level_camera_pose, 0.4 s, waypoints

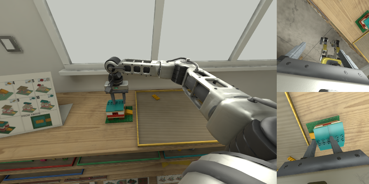R -108 343 396, 0 100 0, -100 0 -7, 45. L -347 59 41, 0 100 0, 84 0 54, 110. Base. Head -33 35. Camera 456, 0 57 82, 100 0 0
R473586349500600500400500493045 L413515260500600500584500554110 B500500500 E500500

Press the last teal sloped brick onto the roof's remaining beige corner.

R474584345500600500400500492045
